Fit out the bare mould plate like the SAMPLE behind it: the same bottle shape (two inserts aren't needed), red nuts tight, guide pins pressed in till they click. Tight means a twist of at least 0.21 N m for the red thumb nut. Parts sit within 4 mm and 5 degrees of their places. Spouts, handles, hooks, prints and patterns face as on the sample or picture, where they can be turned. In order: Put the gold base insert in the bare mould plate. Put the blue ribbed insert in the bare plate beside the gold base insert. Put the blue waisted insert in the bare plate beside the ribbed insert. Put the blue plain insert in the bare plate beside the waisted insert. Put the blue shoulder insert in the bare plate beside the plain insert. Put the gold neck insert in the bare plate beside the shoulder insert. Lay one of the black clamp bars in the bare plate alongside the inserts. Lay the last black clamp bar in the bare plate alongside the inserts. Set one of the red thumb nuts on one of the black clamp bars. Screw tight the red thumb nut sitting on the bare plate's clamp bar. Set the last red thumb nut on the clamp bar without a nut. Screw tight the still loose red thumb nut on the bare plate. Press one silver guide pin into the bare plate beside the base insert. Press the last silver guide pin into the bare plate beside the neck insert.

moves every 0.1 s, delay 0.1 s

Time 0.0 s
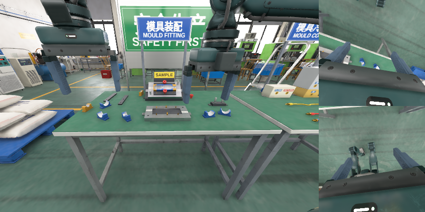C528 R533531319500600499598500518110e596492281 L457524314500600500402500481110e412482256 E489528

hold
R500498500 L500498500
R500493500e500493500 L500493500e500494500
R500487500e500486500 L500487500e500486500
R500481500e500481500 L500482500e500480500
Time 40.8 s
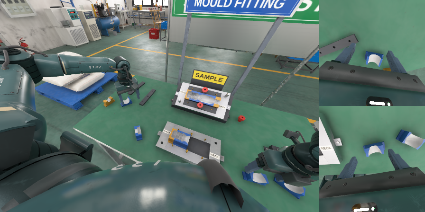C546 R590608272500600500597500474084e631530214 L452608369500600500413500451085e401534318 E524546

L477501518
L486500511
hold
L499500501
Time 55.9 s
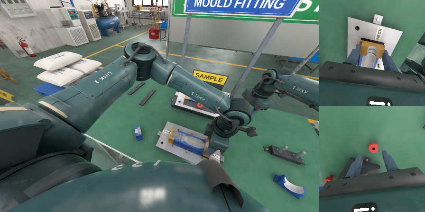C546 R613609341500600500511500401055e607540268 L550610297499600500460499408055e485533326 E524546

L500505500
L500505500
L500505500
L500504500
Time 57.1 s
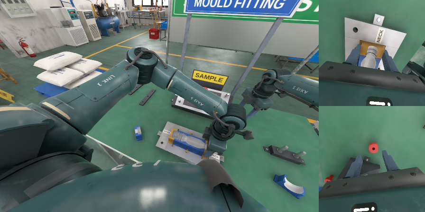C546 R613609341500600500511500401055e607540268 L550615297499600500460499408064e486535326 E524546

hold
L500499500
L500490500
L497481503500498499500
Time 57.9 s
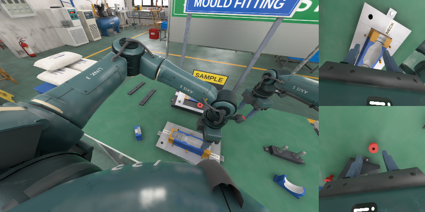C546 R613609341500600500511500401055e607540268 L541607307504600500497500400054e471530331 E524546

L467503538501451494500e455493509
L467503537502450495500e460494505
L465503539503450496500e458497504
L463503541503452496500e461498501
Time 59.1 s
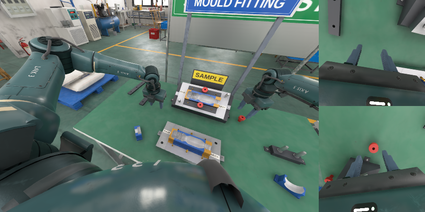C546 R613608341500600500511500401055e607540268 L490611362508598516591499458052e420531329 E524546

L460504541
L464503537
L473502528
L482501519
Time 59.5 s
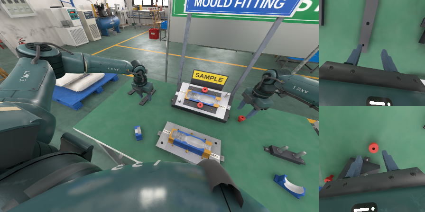C546 R613608341500600500511500401055e607540268 L474612378508599515591499458052e414533327 E524546

L491500510
hold
L501500500
hold
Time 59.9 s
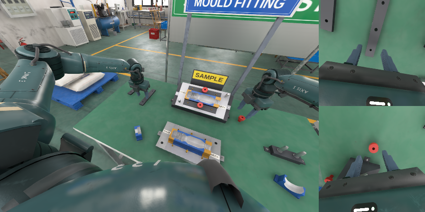C546 R613608341500600500511500401055e607540268 L472612380508598516591500458052e414534327 E524546

hold
hold
L500508500500501501500
L501517501500502501492
L501522502
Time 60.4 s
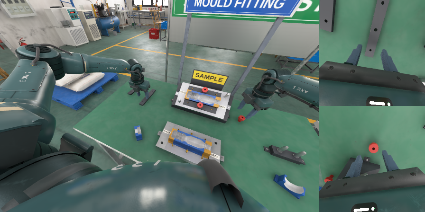C546 R613608341500600500511500401055e607540268 L472614380507599516591500458052e414534327 E524546

L501521503501501500500e508505504
L501517502
L501511501500501500474
L500506501
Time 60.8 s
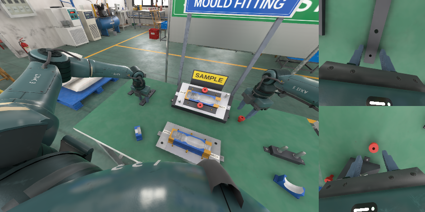C546 R613609341500600500511500401055e607540268 L473623381507598516590501456040e417538328 E524546

hold
hold
hold
hold
L500491500
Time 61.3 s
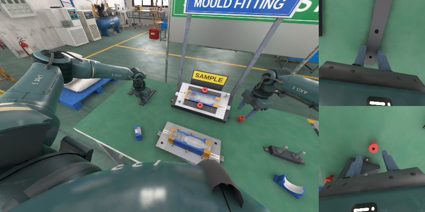C546 R613609341500600500511500401055e607540268 L473624381507599516590500455030e418538329 E524546

L500479500500502501500
L503463498500508500500
L504452492500513500500
L509448484499516501500
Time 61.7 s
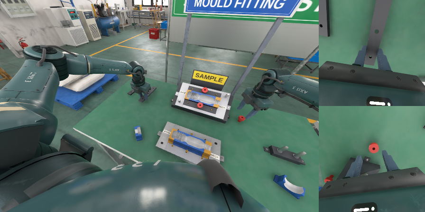C546 R613609341500600500511500401055e607540268 L473611380508599514584501446030e414533327 E524546

L515450475499519501500
L520459464499522501500
L524470455498524502500e499486497
L527482450498524502500e504489500
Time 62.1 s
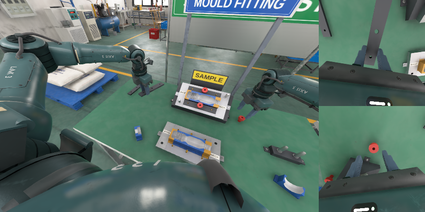C546 R613609341500600500511500401055e607540268 L481593365508599508563501422030e412526325 E524546

L529491448498525502500e507491502
L529496447499526502500e513493505
L529499447499526502500e518494507
L529500447499526502500e522493508
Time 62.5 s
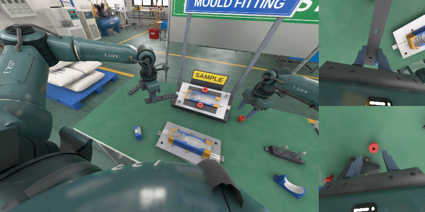C546 R613608341500600500511500401055e607540268 L494591343507600503529501404030e418523327 E524546

L529500447499525502500e528493509
L529499447499524502500e533492509
L528499447499524502500
L528499448500523502500
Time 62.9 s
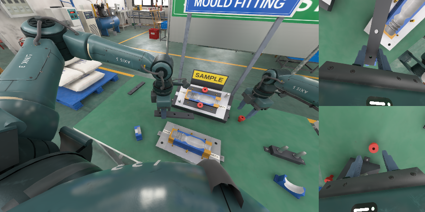C546 R613608341500600500511500401055e607540268 L506591320503600500492500400030e432519331 E524546

L528501449500521502500
L524509455500518501500
L518518465500515500500
L510521480499510500500
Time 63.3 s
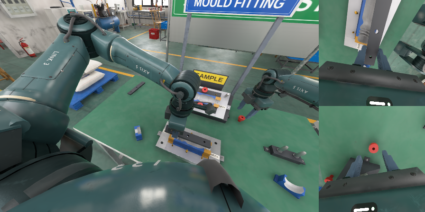C546 R613608341500600500511500401055e607540268 L516595301500600501465500406030e452520333 E524546

L504519493499506500500
L501511499500503500500
hold
L500499500500500499500
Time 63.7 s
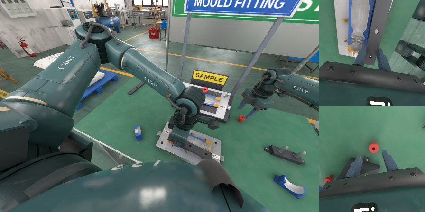C546 R613608341500600500511500401055e607540268 L517601299498600500459500409030e456523333 E524546

hold
hold
L501504501499500499500e499499500
L501509501e501502500
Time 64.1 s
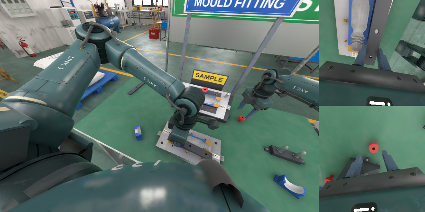C546 R613608341500600500511500401055e607540268 L517602299499600500459500409030e455523333 E524546

L500511501500500499500e501506501
L500511501
L500510501
L500509500
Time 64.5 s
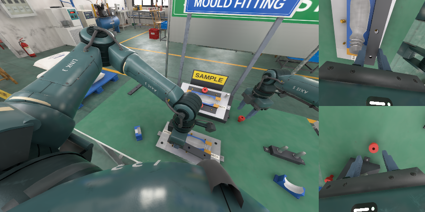C546 R613609341500600500511500401055e607540268 L517607300500600500459500409030e456526334 E524546

L501507500
L501505500
L500504500
L500504500
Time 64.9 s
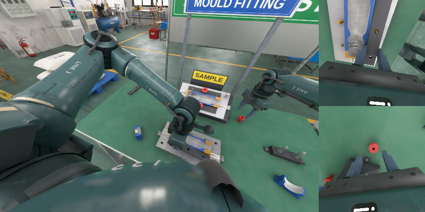C546 R613609341500600500511500401055e607540268 L517610300500600500459500409030e457528334 E524546

L500502500500500499500
hold
hold
L500500500500500500510
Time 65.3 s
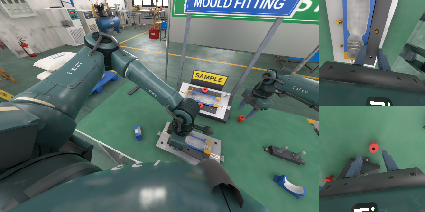C546 R613609341500600500511500401055e607540268 L517611300500600500459500409030e457528334 E524546

L500500500500500500507
hold
hold
L498497502499499500515
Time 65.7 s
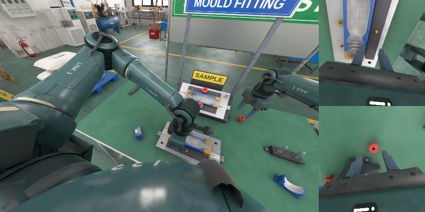C546 R613609341500600500511500401055e607540268 L517611300500600500459500409037e457528334 E524546

L496492507
L490491516500496499500
L482495528500492499500
L474499538500488498500
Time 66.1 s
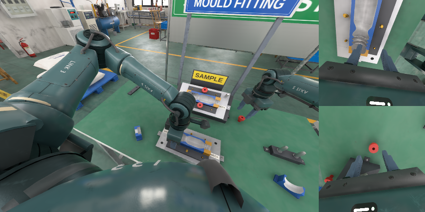C546 R613609341500600500511500401055e607540268 L513608307501600500465500406052e448527334 E524546

L470501545499485498500
L469502547499483498500e452502493
L469503548500482498500e458500490
L469503548500481498500
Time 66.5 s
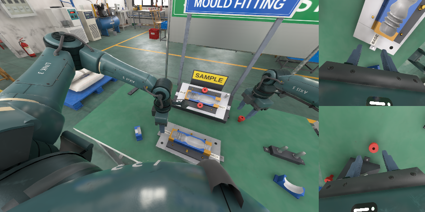C546 R613609341500600500511500401055e607540268 L500609326505600499489500401052e428528331 E524546

L469502548500479498500
L469502548501479498500
L469503547501479498500
L469502548501478497500
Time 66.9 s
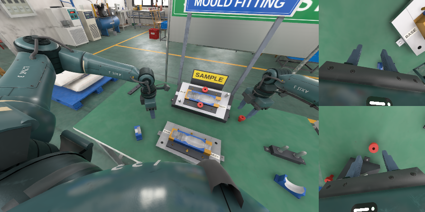C546 R613608341500600500511500401055e607540268 L486610347508600501520500402052e414530326 E524546

L469501549501478497500e484503492
L469502548501478498500e489501494
L469503548502479498500e494504497
L469503548502479498500e496505498
